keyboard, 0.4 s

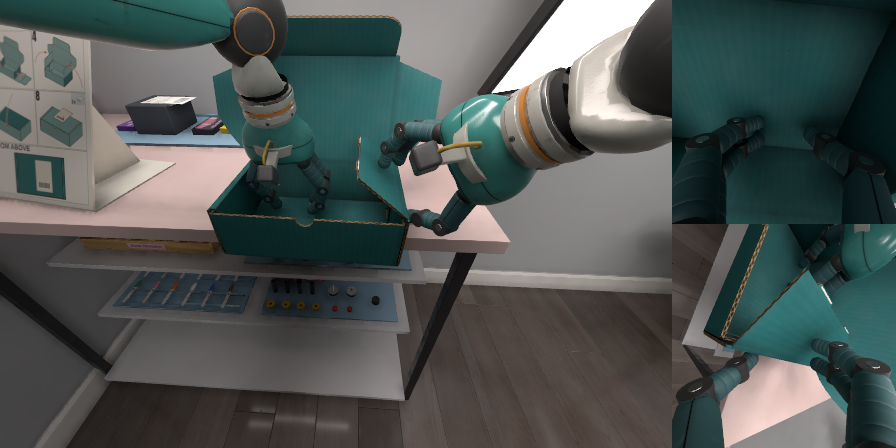R 86 162 283, -37 67 64, -29 -74 61, 57, tips 0 -37 146, 12 38 147, -12 37 147. L -67 226 351, 5 97 25, -100 4 7, 42, tips 0 30 145, 12 -29 146, -12 -29 147. Base. Head 0 38. Camera 1048, 0 61 79, 100 0 0

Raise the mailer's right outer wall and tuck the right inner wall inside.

R> a8 f5 w8 k8 q9 l9 thumb 0 -1 0 L> z15
